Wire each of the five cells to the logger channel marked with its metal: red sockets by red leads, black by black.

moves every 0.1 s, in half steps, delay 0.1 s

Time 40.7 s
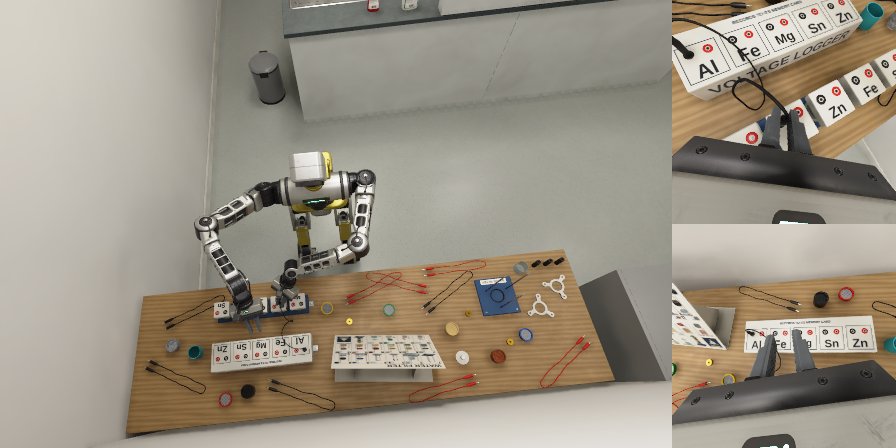C566 R408853297517577438404500473023e359819391 L420896330465578448417500556011e508845379

L500512500
L500508500
hold
hold
hold
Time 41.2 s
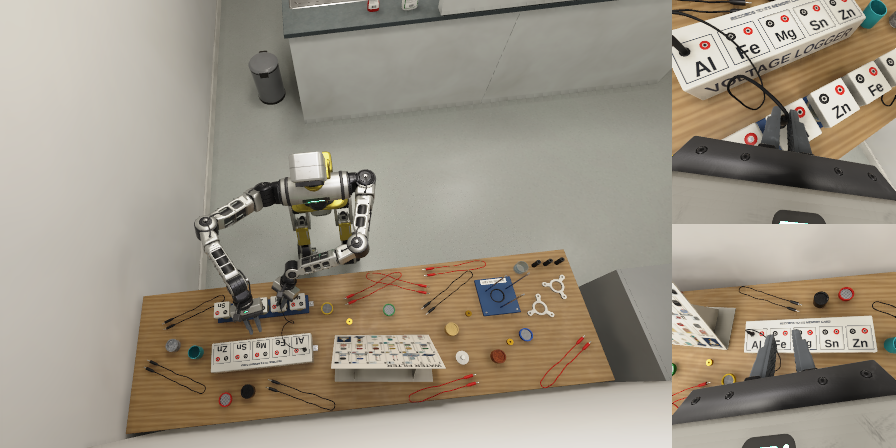C566 R408853297517577438404500473023e359818391 L419898330465578448417500556011e507846379

L501506502
L501510502
L501518502
L501526502
L503530503
L503530503
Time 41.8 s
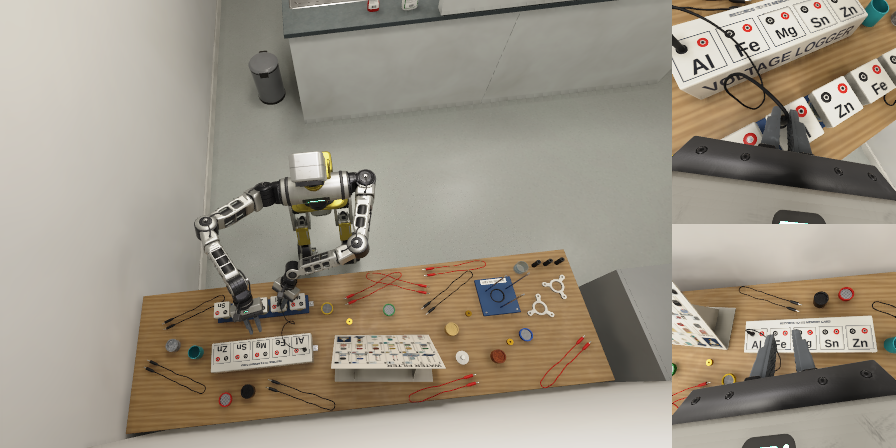C566 R408852297517577438404500473023e359818391 L420900330464577447417500556011e508847379

L503530503
R499502498
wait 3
L501510502
L501502502505500497512
L501500502
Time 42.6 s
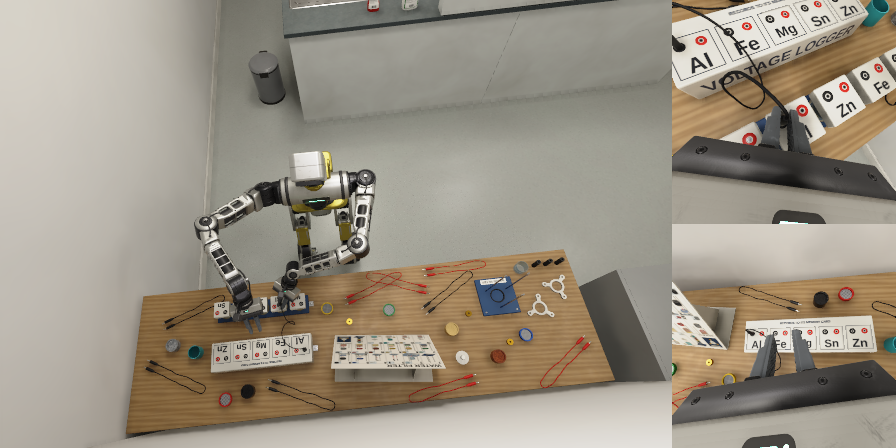C566 R408853297517577438404500473023e359819391 L420902330464577447417500556011e507848379

hold
hold
L502496501
L507478510
L515458521
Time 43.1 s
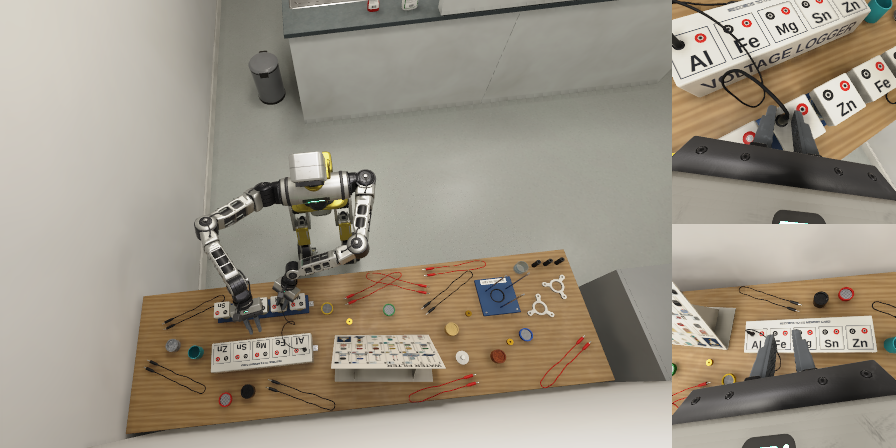C566 R408852297517577438404500473023e359818391 L420901331465578449417500556023e508846379

L518438526
L517422521
L515404519
L522390519
L546396519500496500500
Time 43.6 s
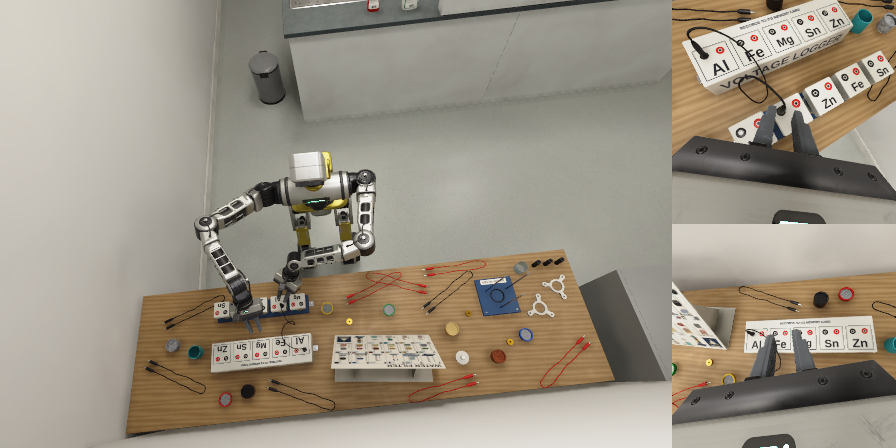C566 R408853297517577438404500473023e359818391 L424881336464578448417500556023e516833380

L576412517500492500500
L604434513500490500500
L623454512500488500500
L632468512500486500500
L634472513502486499500
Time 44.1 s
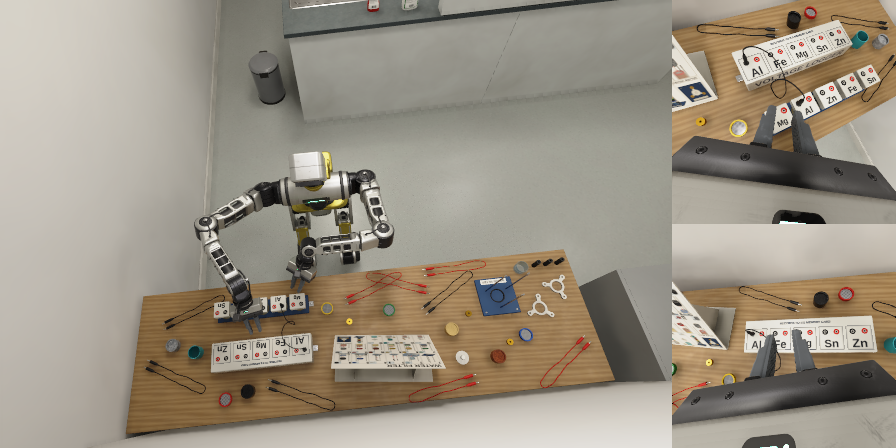C566 R408853297517577438404500473023e359819391 L449861340469578445413500549023e540825385

L634474511502486499500
L634474511500486500500
L634474511500486500500
L634474511501486498500
L634474511501486498500
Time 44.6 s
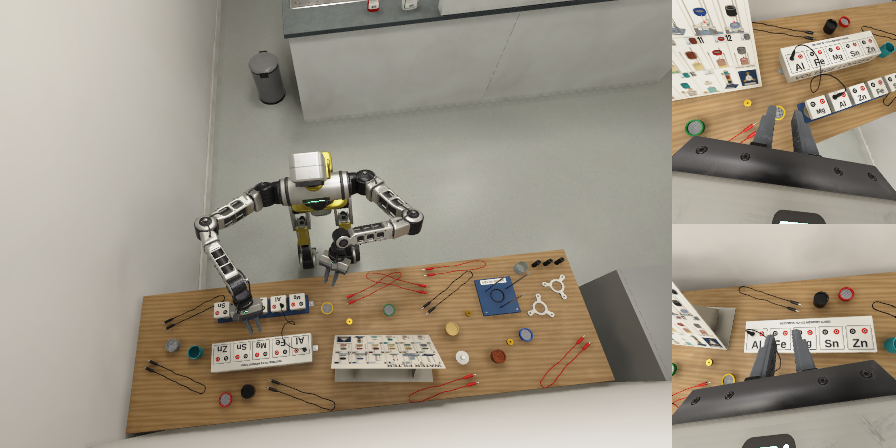C566 R408852297517577438404500473023e359819391 L484854343475578442408500538023e567825401

L634474513502486501500
L632472512502488501500
L626474511501488498500e554514580
L606478509501488498500e539508567
L579484508500490500500
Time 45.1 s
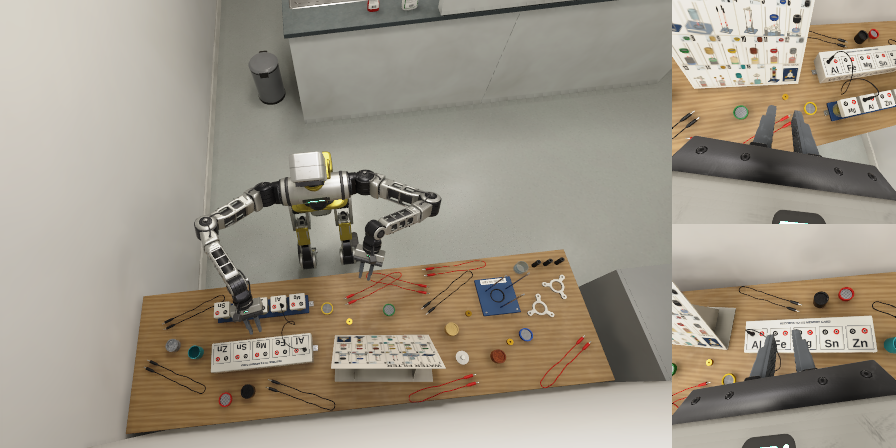C566 R408852297517577438404500473023e359818391 L518846346483578440404500527023e583829421

L543492504
hold
hold
hold
hold
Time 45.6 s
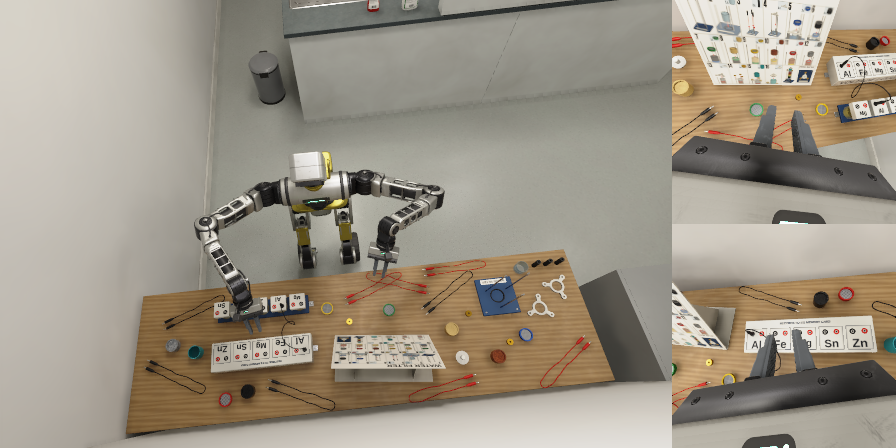C566 R408853297517577438404500473023e359818391 L526845347484578439403499524023e585830425

L502502499502498501500
L508508494507494506500
L516514488511488512500
L523522484515482519500
L531530480522474525500
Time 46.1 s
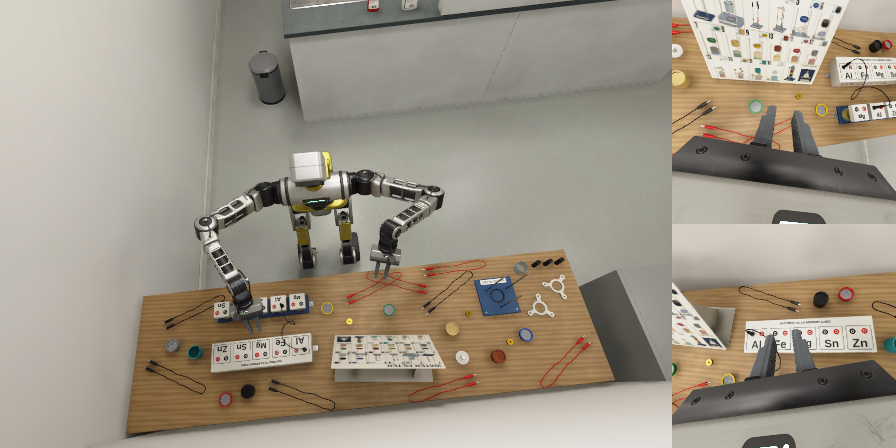C566 R408852297517577438404500473023e359818391 L529848345483581444402490516023e585831424

L540538476527466530500
L549546474531460536500
L557552475535456539500
L563560476538450542500
L567566477540444542500
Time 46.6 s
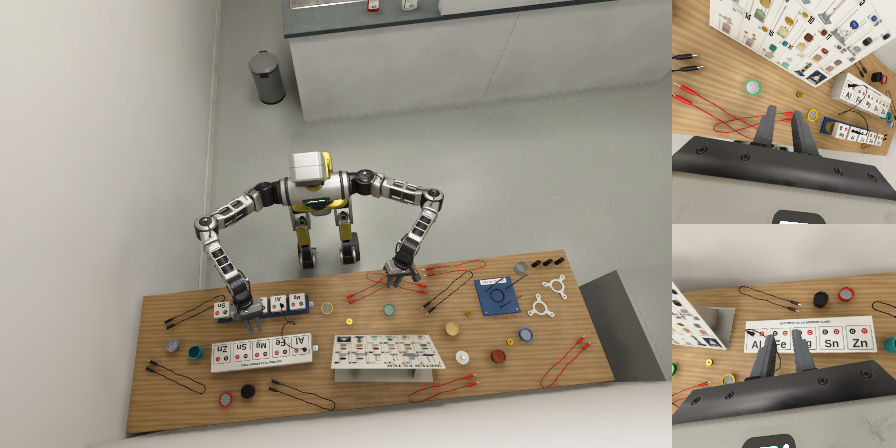C566 R408852297517577438404500473023e359818391 L543860338472588461413460472023e585836422

L574570481541440545500
L579574487541438545500
L583576492542434543500
L586576497540432541500
L586576504539432538500
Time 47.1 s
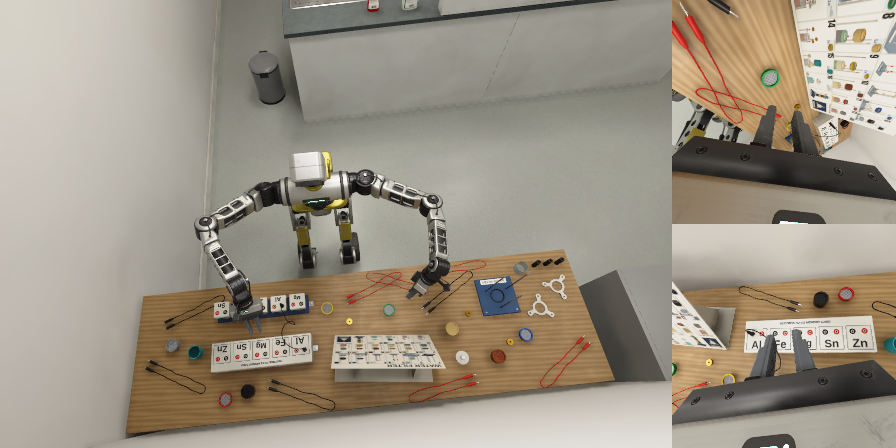C566 R408853297517577438404500473023e359818391 L563880335455585474465456417023e584843421

L587574510536434535500
L587568514532436532500
L584562520529440529500
L579556522526444524500
L570548524523450521500
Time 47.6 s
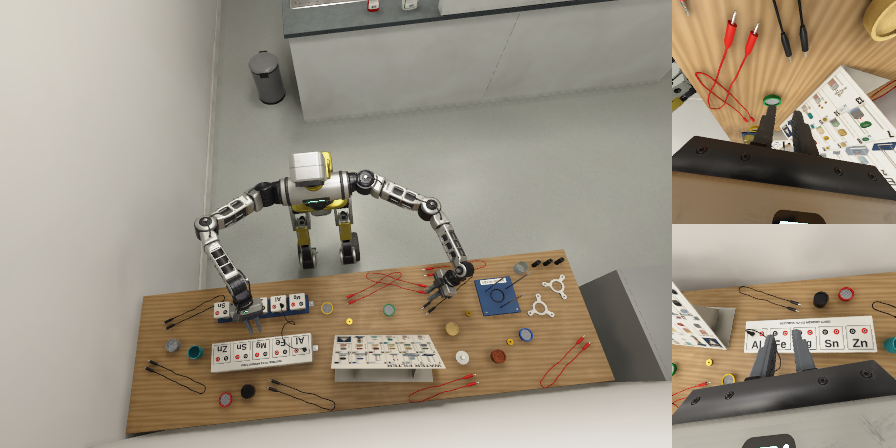C566 R408852297517577438404500473023e359818391 L586898339446579470528483405023e584850420

L562540524518456518500
L552534521515464513500
L543526518510472509500
L527516514507480506500
L516508509503488503500
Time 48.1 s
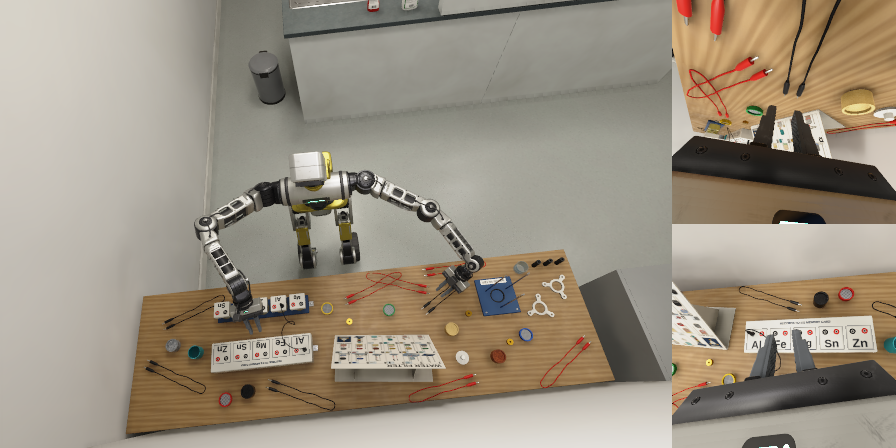C566 R408853297517577438404500473023e359818391 L599906344447576463557499418023e584853421

hold
L502500501
hold
hold
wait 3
L485516487e496498493
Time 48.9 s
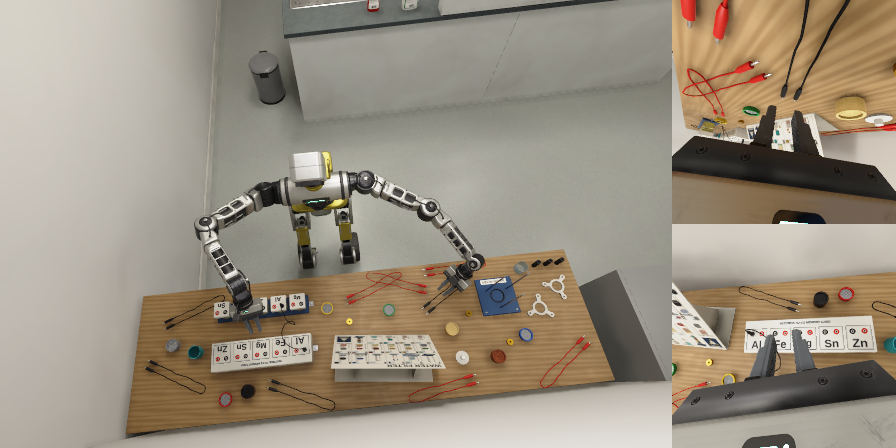C566 R408853297517577438404500473023e359818391 L599906345448577462558500419023e584853422

L465534476502498501500
L452546466
L450548465
L458542472500498500500
L471534479
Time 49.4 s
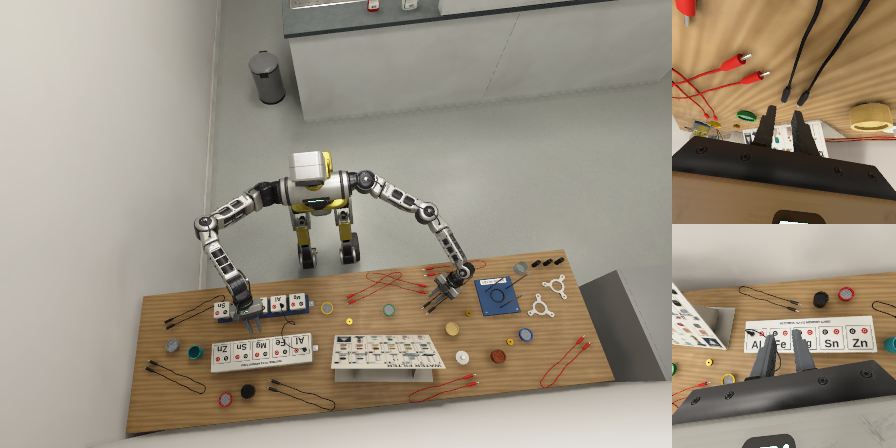C566 R408853297517577438404500473023e359818391 L589916337448577463559500419023e582857418

L481532486500498500500
L486530490
L491532493
L493528494
L497518495
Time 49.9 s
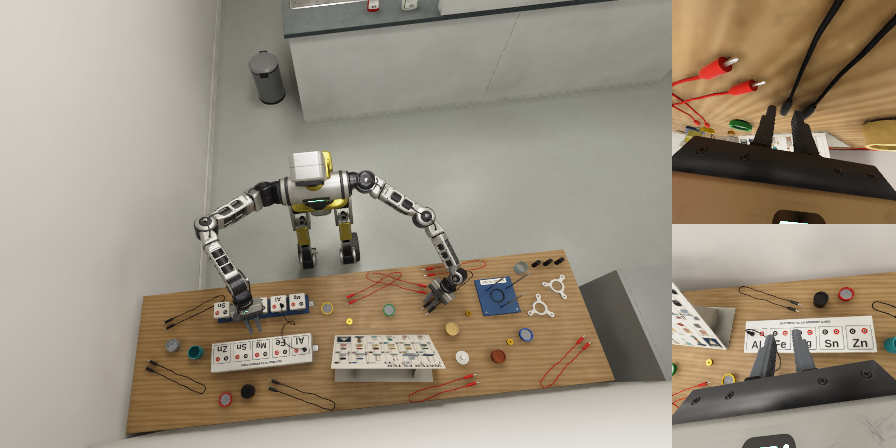C566 R408853297517577438404500473023e359818391 L585925335448577462560501420023e579861415

hold
L501500498
hold
L500500500500500500477
hold
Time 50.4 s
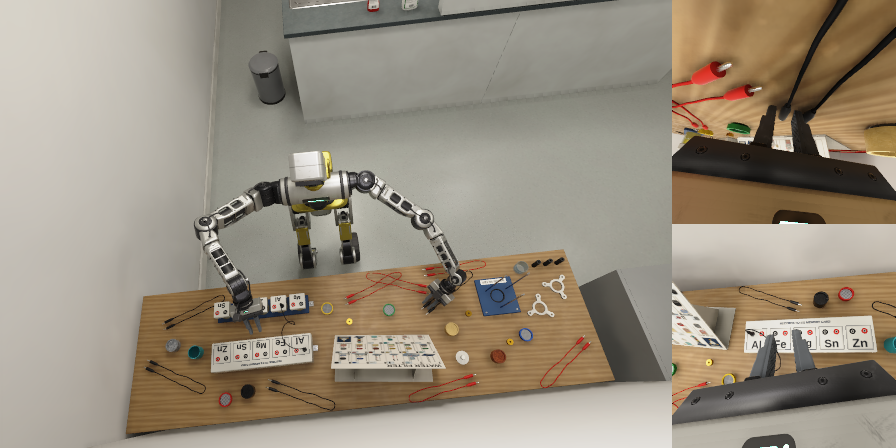C566 R408853297517577438404500473023e359818391 L585925334448577462560500420011e578861414

hold
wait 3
R500500500500500500540 L500470500
R500500500500500500540 L501438498
R499500502500500500540 L504414495499502498500
R500500500500500500527 L510404488496500493500
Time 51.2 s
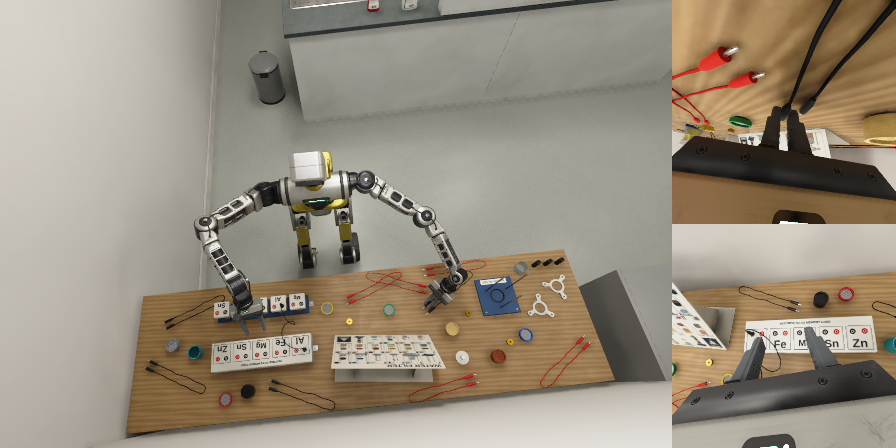C566 R408852297517577438404500473077e359818391 L585917334448577462560500420011e581856417

L522394473488498482500
L532388459483498472500
L542382447477496464500
L547374443474494461500
L550368448472494459500e497446497
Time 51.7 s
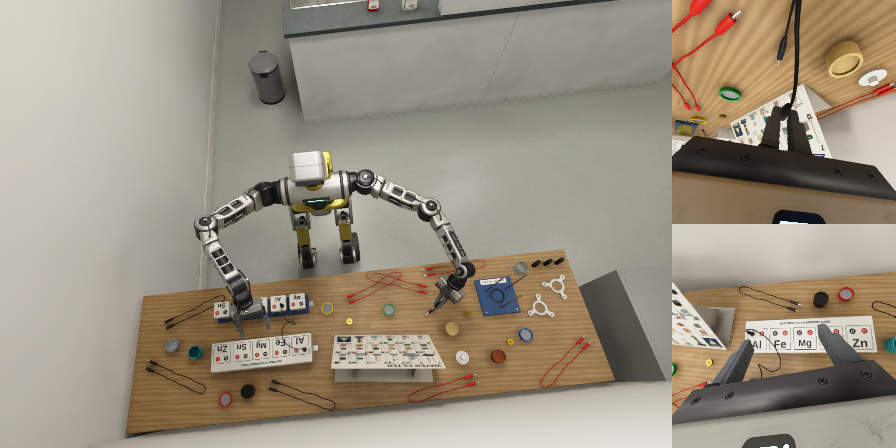C566 R408853297517577438404500473090e359818391 L593888324467580450558475423011e583844419

L549364453472492459500e496446499
L546360463474492461500e494450500
L543358473473492463500e495454503
L541356480472490465500
L539352488472488465500
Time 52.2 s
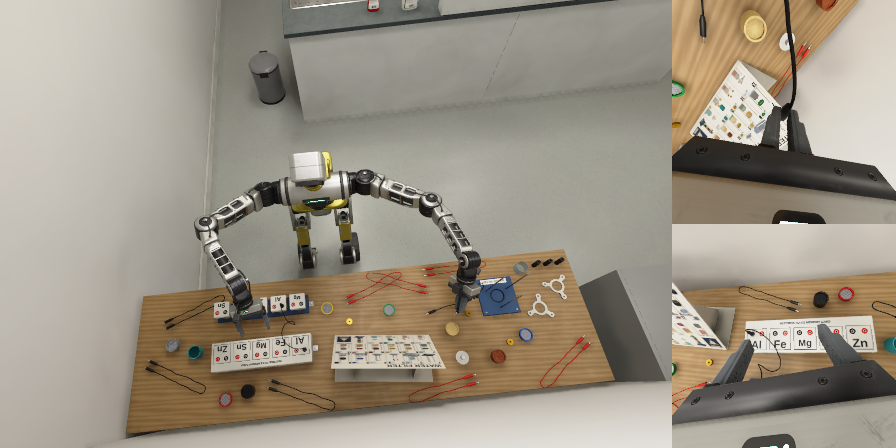C566 R408853297517577438404500473090e359818391 L605851314499571429548439437011e582830419

L536352498472488467500
L534350505472488467500
L531352515474488468500
L527352522474488468500
L524352532473488470500
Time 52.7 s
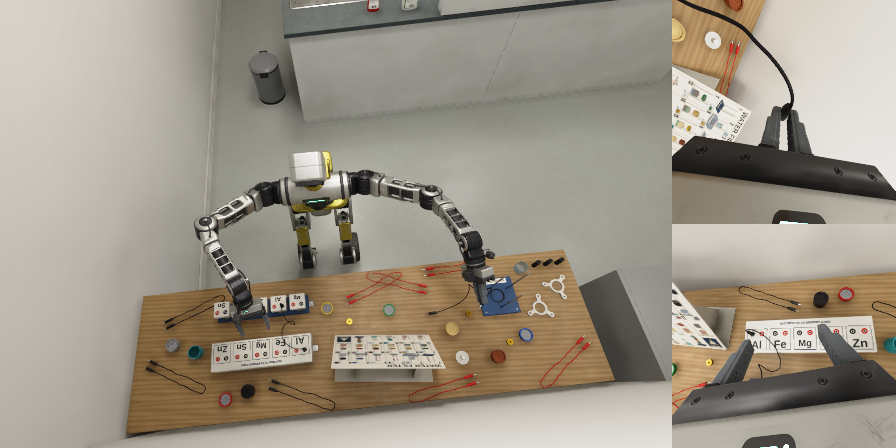C566 R408852297517577438404500473090e359818391 L614811316525548416531414460011e580820422

L522354540475486472500e492460521
L519354545475486472500e490460520
L510354546475488472500e489462518
L493356546475492472500e487464515
L472362542477494473500e485462515
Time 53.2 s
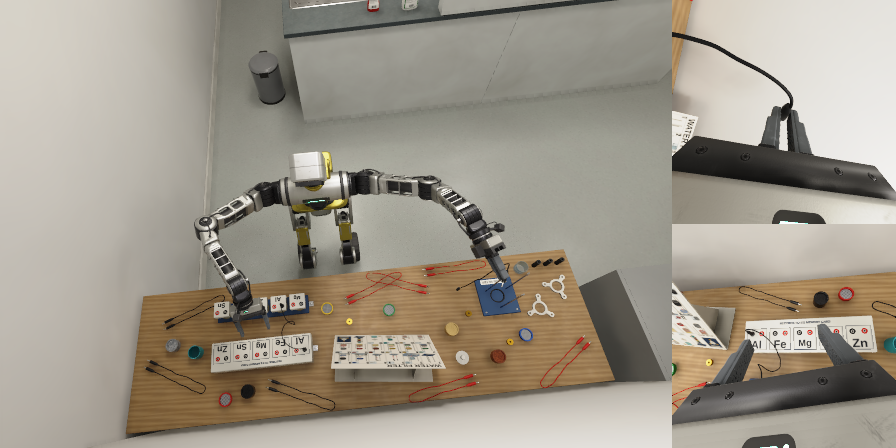C566 R408852297517577438404500473090e359818391 L618772327543518412510402485011e578810426

L438376528482502476500e479462507
L405394513489510480500
L378424499496518484500
L361448492501522488500
L353464492503524488500
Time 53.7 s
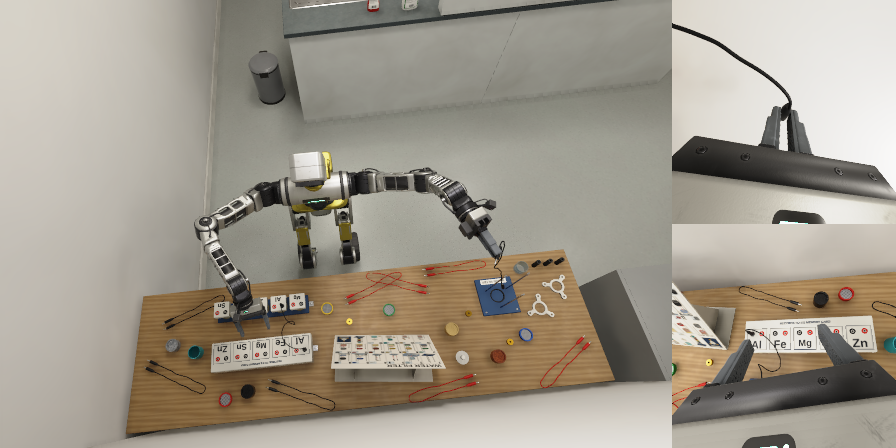C566 R408853297517577438404500473090e359819391 L596745332538500407491400496011e572801427

L352470495505524489500
L350478501505524489500
L350484508508524488500
L352490516509522484500
L352494523507522483500e472470503
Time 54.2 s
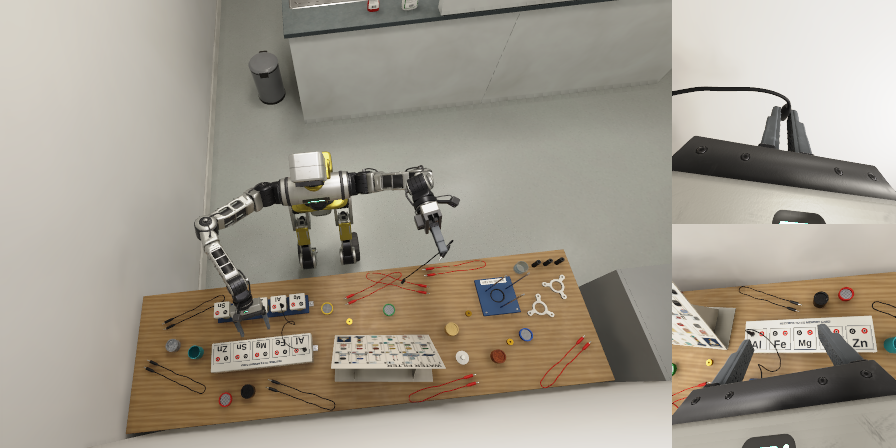C566 R408853297517577438404500473090e359819391 L556738332517502402479402495011e565795425

L353502527507520483500
L356510532509520482500
L359518537510520480500
L369518538510518480500
L393516532509514484500
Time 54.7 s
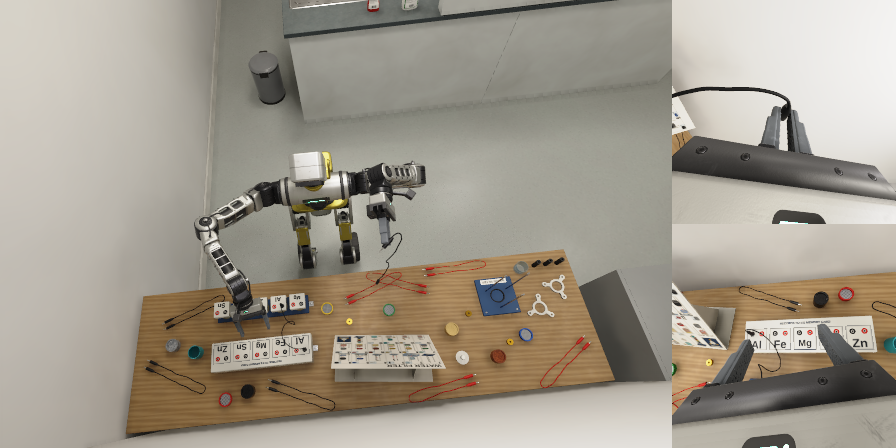C566 R408853297517577438404500473090e359818391 L518740341500507400461408493011e557788425

L423512522505510489500
L461508512
L488502505501502498500
hold
hold
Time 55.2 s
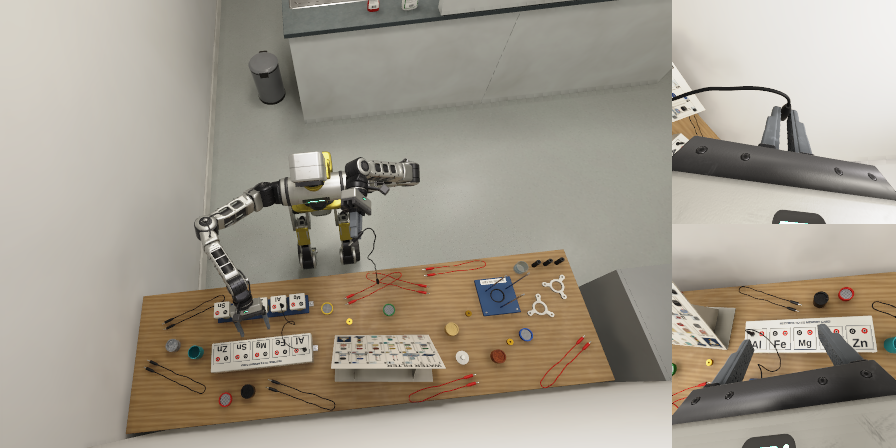C566 R408853297517577438404500473090e359818391 L504742345495511401454411493011e553786425

hold
hold
hold
hold
hold
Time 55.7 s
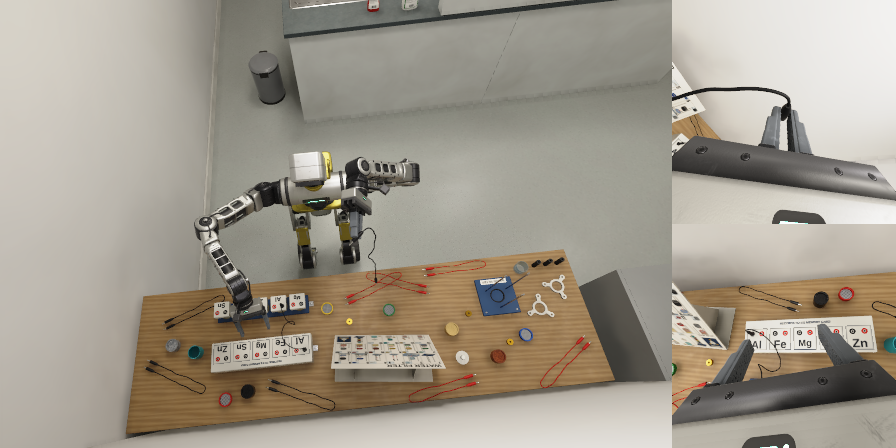C566 R408853297517577438404500473090e359818391 L504742345495511401454411493011e553786425

hold
hold
hold
hold
hold
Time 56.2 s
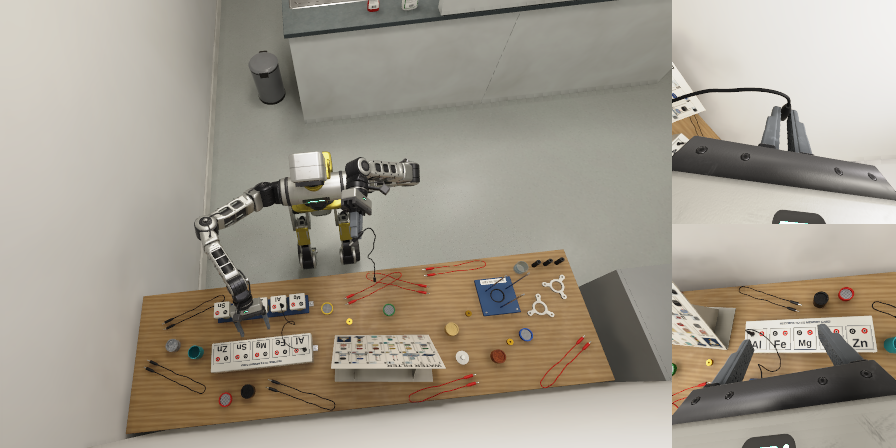C566 R408853297517577438404500473090e359818391 L504742345495511401454411492011e553786425

hold
hold
hold
hold
hold
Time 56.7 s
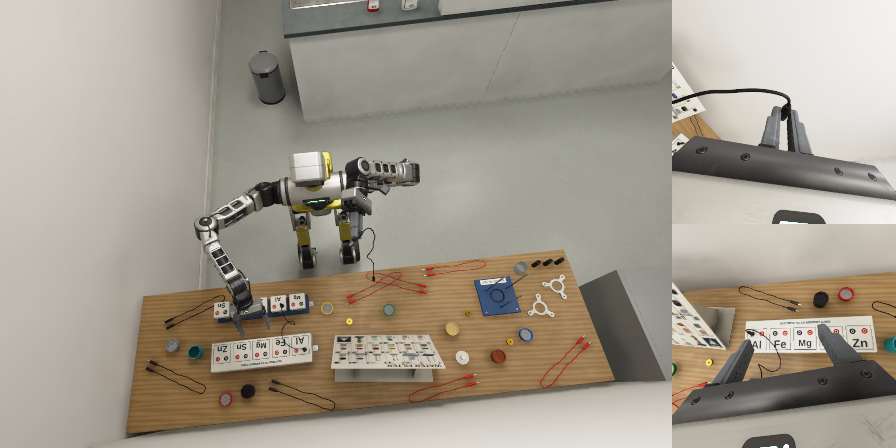C566 R408853297517577438404500473090e359818391 L504742345495511401454411492011e553786425

hold
hold
hold
hold
hold
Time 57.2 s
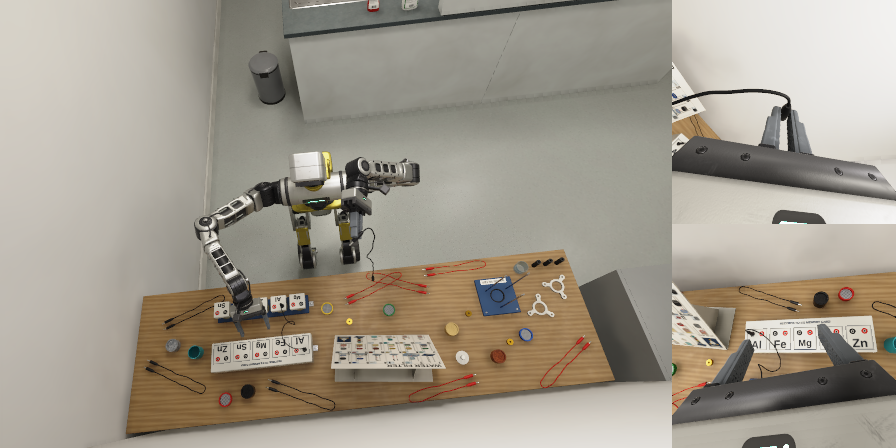C566 R408853297517577438404500473090e359818391 L504742345495511401454411492011e553786425

hold
hold
hold
hold
hold
